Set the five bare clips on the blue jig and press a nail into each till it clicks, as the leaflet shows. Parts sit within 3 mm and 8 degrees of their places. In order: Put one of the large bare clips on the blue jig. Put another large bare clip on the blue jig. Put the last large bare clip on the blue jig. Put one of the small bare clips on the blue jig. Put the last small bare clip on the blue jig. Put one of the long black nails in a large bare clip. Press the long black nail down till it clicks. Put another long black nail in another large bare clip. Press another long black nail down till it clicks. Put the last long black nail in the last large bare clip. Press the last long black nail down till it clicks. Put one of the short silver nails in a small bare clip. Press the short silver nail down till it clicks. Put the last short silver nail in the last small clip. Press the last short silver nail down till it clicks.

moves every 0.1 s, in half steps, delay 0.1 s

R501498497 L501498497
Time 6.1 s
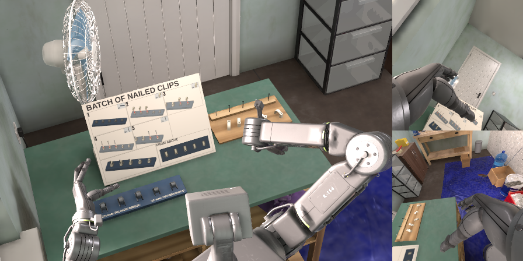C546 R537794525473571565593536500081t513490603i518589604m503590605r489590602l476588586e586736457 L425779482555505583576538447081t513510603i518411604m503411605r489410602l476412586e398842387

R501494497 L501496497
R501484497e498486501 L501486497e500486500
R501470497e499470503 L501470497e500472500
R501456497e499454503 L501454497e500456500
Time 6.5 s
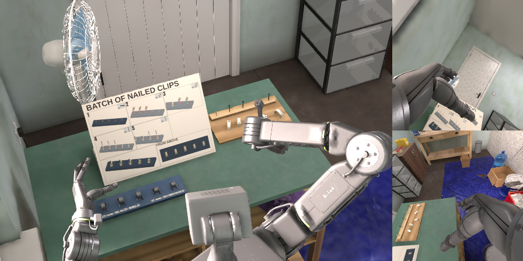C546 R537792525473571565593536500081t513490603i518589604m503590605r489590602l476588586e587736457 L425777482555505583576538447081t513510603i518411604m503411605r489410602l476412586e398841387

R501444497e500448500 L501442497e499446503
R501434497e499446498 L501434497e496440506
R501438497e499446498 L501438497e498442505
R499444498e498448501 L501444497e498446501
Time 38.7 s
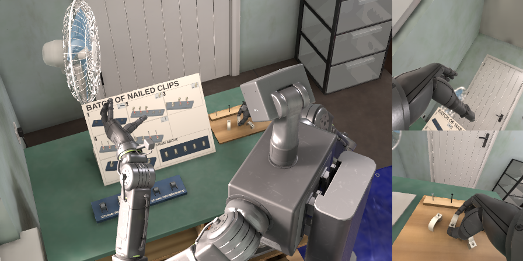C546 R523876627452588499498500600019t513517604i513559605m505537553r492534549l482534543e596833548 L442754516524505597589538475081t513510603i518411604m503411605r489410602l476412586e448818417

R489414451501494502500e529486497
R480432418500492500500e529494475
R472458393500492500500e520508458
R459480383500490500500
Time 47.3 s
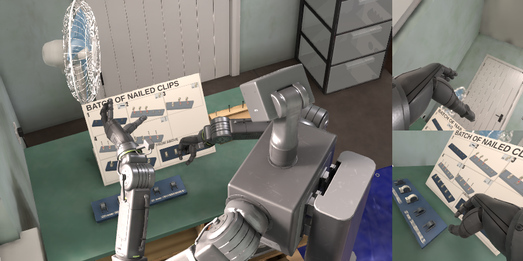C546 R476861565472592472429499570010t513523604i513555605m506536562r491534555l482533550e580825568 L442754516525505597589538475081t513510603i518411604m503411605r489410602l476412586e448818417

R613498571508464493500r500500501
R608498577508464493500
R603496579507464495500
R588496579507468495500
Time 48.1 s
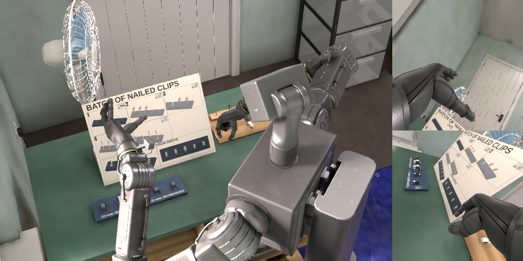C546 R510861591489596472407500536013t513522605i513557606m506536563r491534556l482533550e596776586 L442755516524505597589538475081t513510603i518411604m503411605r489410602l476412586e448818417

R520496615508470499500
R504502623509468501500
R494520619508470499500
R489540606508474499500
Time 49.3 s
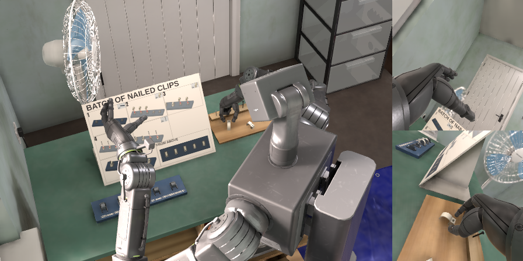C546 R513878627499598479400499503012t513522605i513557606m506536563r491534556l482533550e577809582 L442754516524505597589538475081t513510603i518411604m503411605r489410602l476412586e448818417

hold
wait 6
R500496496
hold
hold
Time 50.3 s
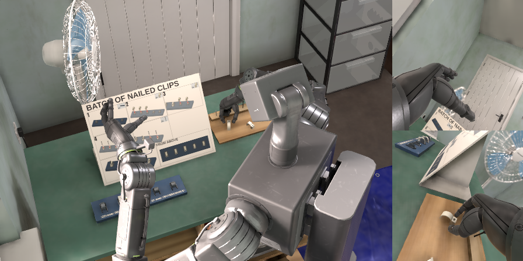C546 R513879627499598479400500503012t513522605i513557606m506536563r491534556l482533550e577809582 L442754516524505597589538475081t513510603i518411604m503411605r489410602l476412586e448818417

hold
R499500496t500507500i500494500
R498500494
R498500494i500494500
Rt500506500i501494500
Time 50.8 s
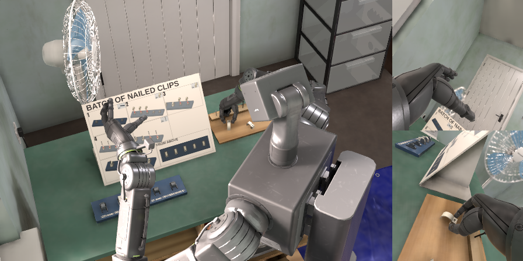C546 R513879626499598479400500503006t513526605i513553606m506536563r491534556l482533550e577810582 L442754516524505597589538475081t513510603i518411604m503411605r489410602l476412586e448818417

R501498497500502500500t500505500i501494500
Rt500502499i501497499
Rt500507497i501493497m500500499r500500499l501500499
Rt501511495i502489495m500500497r500500497l501500498
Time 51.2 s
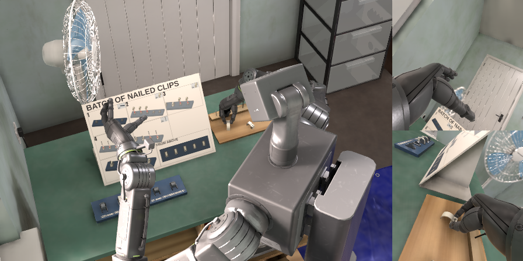C546 R512879626499598479400500504002t513529605i513550606m506536563r491534556l482533550e577810582 L442754516524505597589538475081t513510603i518411604m503411605r489410602l476412586e448818417

hold
Rm500500497l501500498
Rt501511497m500500497r500500498l501500498
Rr500500498
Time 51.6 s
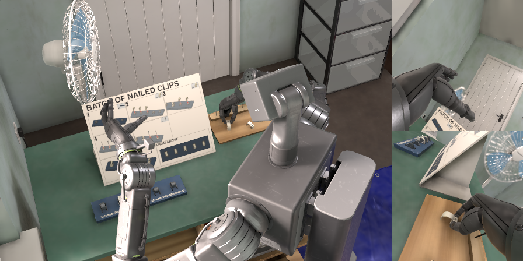C546 R512879626499598479400500504001t513529604i514549605m506537560r492533553l482533548e577810582 L442754516524505597589538475081t513510603i518411604m503411605r489410602l476412586e448818417

hold
Rt502511497m500500497r500500498l500500498
hold
hold
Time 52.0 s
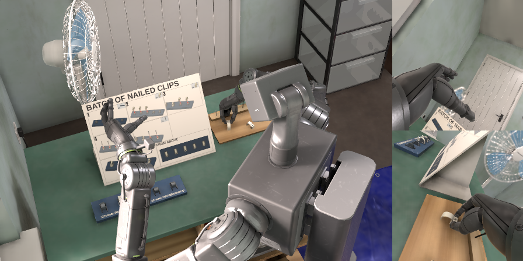C546 R512879626499598479400500504001t513530604i514549605m506537557r492533551l483533546e577810582 L442754516524505597589538475081t513510603i518411604m503411605r489410602l476412586e448818417

R500494496500502500500m500500498r500500498l500500498
R502490495500504500500
R504490494500514500500e523484504
R504492494500524500500m500501499r500501499l500501499
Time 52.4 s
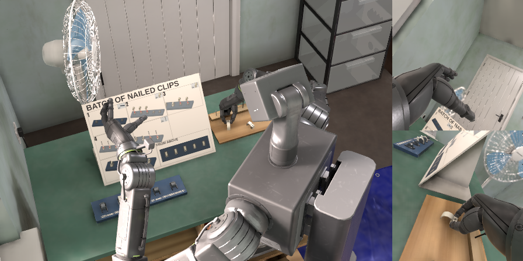C546 R512878626499598479400500505001t513530605i514549605m506537554r492533549l482533544e578809582 L442754516524505597589538475081t513510603i518411604m503411605r489410602l476412586e448818417

R506496493500534500500
R506498493500540500500
R507498495500542500500
R504496494501544502500r500501499l500501500
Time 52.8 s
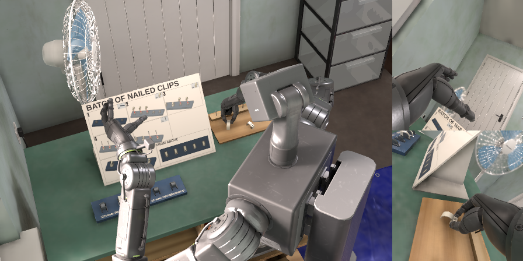C546 R513878625496598480403500523001t513530605i514549605m506538553r492534548l482534543e585805582 L442754516525505597589538475081t513510603i518411604m503411605r489410602l476412586e448818417

R504496494501544502500
R504496494501544502500
R504496494500544500500
R506498493500544500500t502511496r499501499
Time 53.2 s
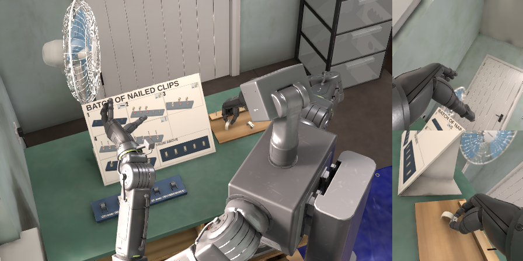C546 R514878625490598482412500548001t513530605i514549605m506538553r492535547l482535543e590800582 L442754516524505597589538475081t513510603i518411604m503411605r489410602l476412586e448818417

R503498492500546500500
R503498492499546503500
R503496492499544503500
R504496494501544502500
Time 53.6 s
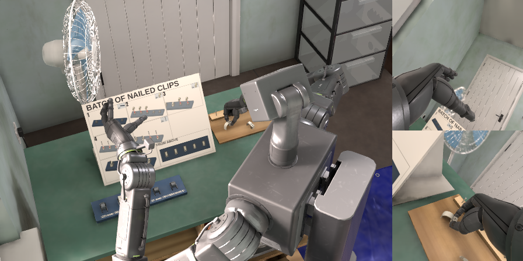C546 R514878624486598485429501570001t514530604i514550605m506538553r491536547l482535543e592795583 L442754516524505597589538475081t513510603i518411604m503411605r489410602l476412586e448818417

R504496494502546499500
R504498494502546499500
R503496497502546499500e506532483
R505498496501546502500
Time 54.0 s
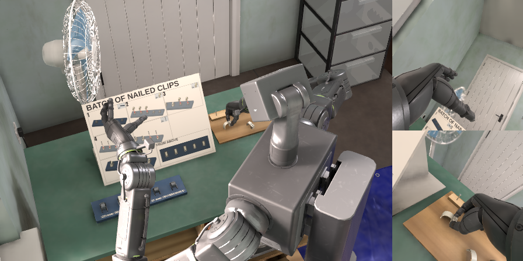C546 R515877624482598489450500587001t514530604i514550605m506538553r491536547l482535543e595799580 L442754516524505597589538475081t513510603i518411604m503411605r489410602l476412586e448818417

R504498494501546502500
R504498494500546500500
R504498494502544499500
R504498494502544499500
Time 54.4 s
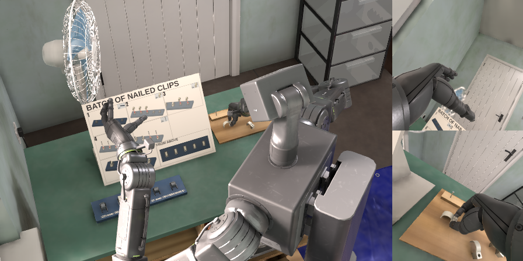C546 R515877623479598495476500597001t514530604i514550605m506538553r491536547l482535543e595805577 L442754516524505597589538475081t513510603i518411604m503411605r489410602l476412586e448818417

R503498492500540500500
R501498493500538500500
R502498495500532500500
R502498495502526499500
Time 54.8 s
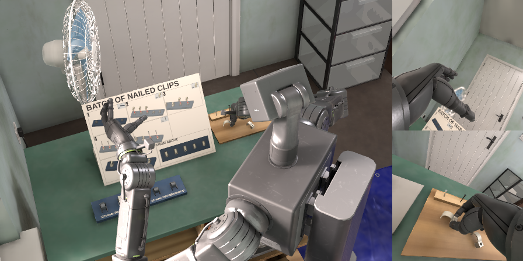C546 R516877623479598500501500600001t514530604i514550605m506538553r491536547l482535543e593812574 L442754516524505597589538475081t513510603i518411604m503411605r489410602l476412586e448818417

R502498495500516500500
R503498497500510500500
hold
hold
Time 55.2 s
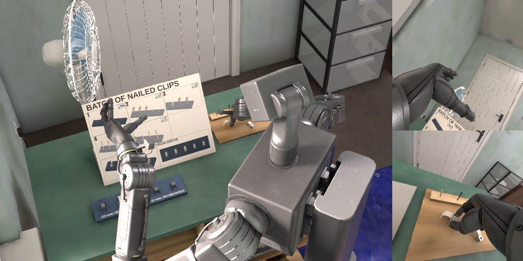C546 R516877622479598503513500599001t514530604i514550605m506538553r491536547l482535543e592815573 L442754516524505597589538475081t513510603i518411604m503411605r489410602l476412586e448818417

hold
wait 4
R501500497501496497500
R502502499500486496500
R501504502500482496500
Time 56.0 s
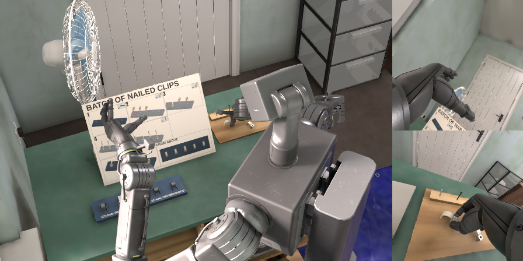C546 R516877622480598503513500599001t514530604i514550605m506538553r491536547l482535543e592815573 L442754516524505597589538475081t513510603i518411604m503411605r489410602l476412586e448818417

R503506501
R502504499499494498500
hold
hold
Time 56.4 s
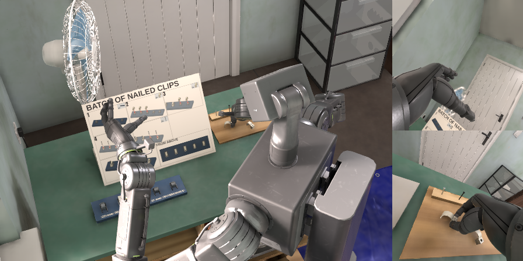C546 R517879623482598501506500600001t514530604i514550605m506538553r491536547l482535543e592814573 L442754516524505597589538475081t513510603i518411604m503411605r489410602l476412586e448818417

hold
Rt501505499i500495499
R499500498t500501500i500499500
Rt500499500i500501500
Rt500498500i500501500
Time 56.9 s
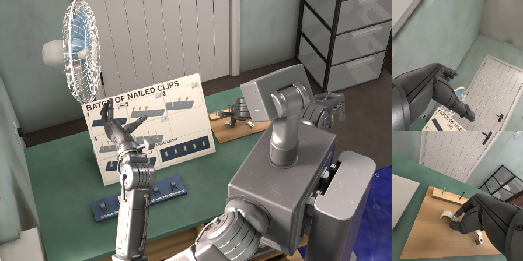C546 R516879623482598501506500600003t514529605i514551606m506538553r491536547l482535543e592814573 L442754516524505597589538475081t513510603i518411604m503411605r489410602l476412586e448818417

Rt500498500i500502500
Rt500497500i500503500
Rt500494500i500505500m500499503r500500502l500499502
Rt499495500i499504500m500499506r500499503l501498503
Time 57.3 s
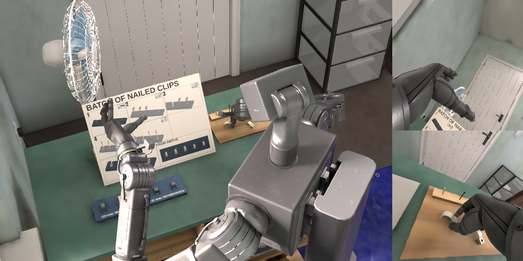C546 R516879623482598501506500600007t514526605i514553606m506538553r491536547l482535543e592814573 L442754516524505597589538475081t513510603i518411604m503411605r489410602l476412586e448818417

Rm500498506r500498506l501498505
Rm500500505r500500504l500499502
Rm500500504r500500503l500500501
Rm500500502r500500502l500500501
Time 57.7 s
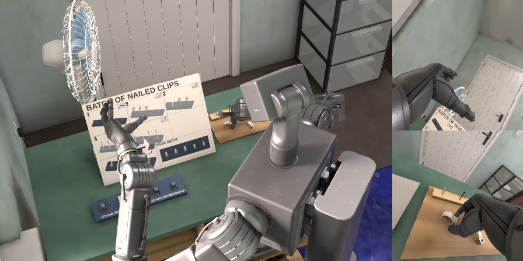C546 R516879623482598501506500600012t513522605i513557606m506536560r491534552l482533547e592814573 L442754516524505597589538475081t513510603i518411604m503411605r489410602l476412586e448818417

Rm500500502r500500502l501499502
hold
Rr500500502l501500501
R501496497t500498500i500502500l500500501
R501486497t500493500i500507500
R501476497500498500500t500488500i500512500l500500501e506480510
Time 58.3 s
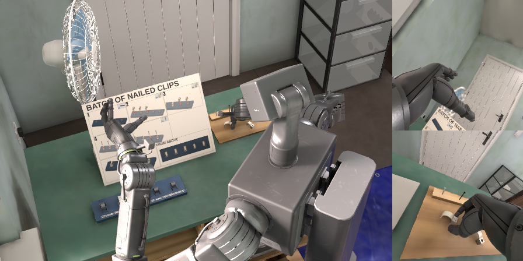C546 R516879623482598501506500600012t513522605i513557606m506536562r491534555l482532549e592814573 L442754516524505597589538475081t513510603i518411604m503411605r489410602l476412586e448818417

R501466497501490502500
R502464499501480502500
R502464499500470504500
R502470499500460504500
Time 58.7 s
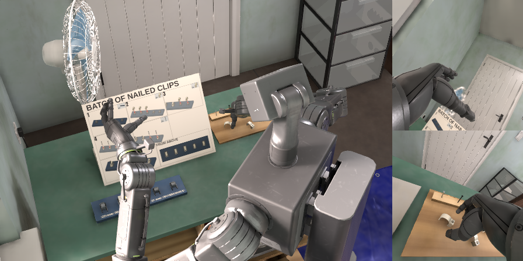C546 R516874623481598500500500600029t513511605i513568606m506536562r491534555l482532550e594809576 L442754516524505597589538475081t513510603i518411604m503411605r489410602l476412586e448818417

R500472500498456505500
R500474500498454505500
R500476500498454505500
R500478500498454505500
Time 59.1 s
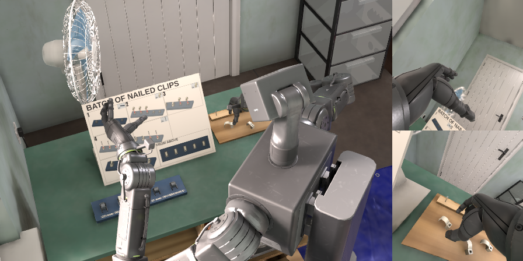C546 R516869623479598495475500597030t513510605i513569606m506536562r491534555l482532550e598798579 L442754516524505597589538475081t513510603i518411604m503411605r489410602l476412586e448818417

R498478501498454505500
R498478501498452505500
R496480501498452505500
R493482505498454505500
